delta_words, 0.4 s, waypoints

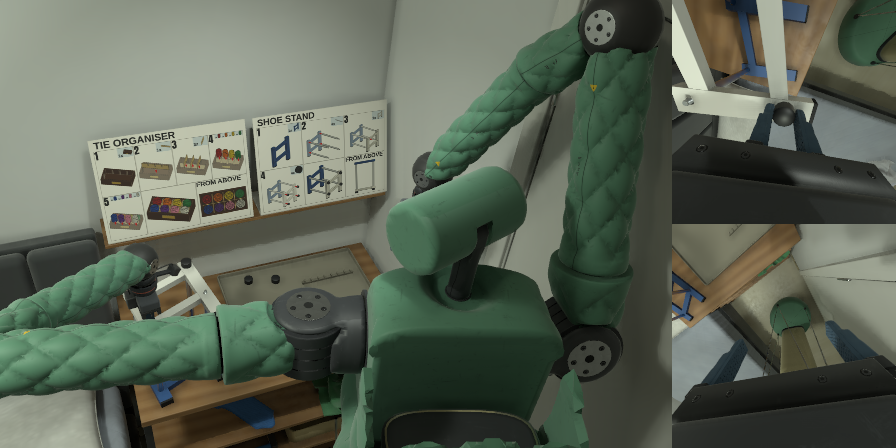R 260 998 1142, 0 100 0, 100 0 4, 110. L -387 1277 1117, 0 100 0, 47 0 -88, 29. Base. Camera 1579, 4 64 77, 100 -7 0

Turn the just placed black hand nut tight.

R right 0 tipaway 0 L down 3 cw 42 close 29 B500500500
